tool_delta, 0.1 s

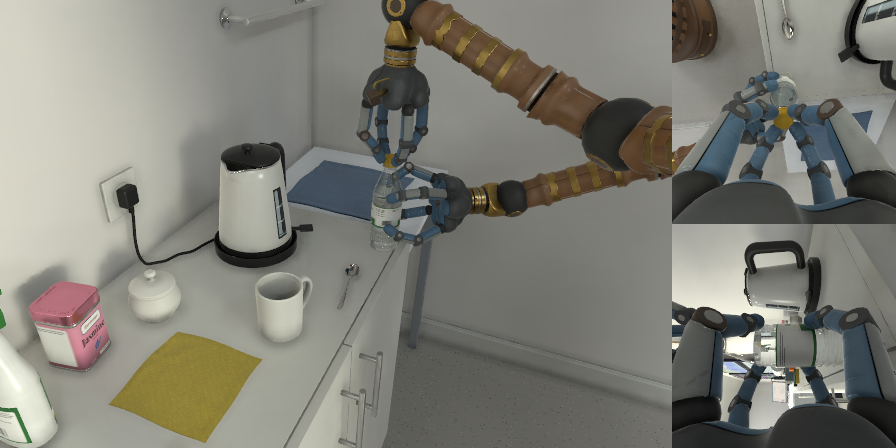R 127 517 949, -99 0 -16, 12 71 -70, 81, tips 0 -51 178, 52 -1 177, -1 50 179, -50 0 178. L 122 398 948, 0 100 0, -96 0 -28, 24, tips 0 20 178, 21 -3 178, -4 -23 178, -22 2 178. Camera 619, 1 51 86, 100 -3 0

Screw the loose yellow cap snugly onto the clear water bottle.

R500500500499499500485t499515496i484507495m510482494r521490492 L500500500500500502485t499487493i480507489m507523486r522492487
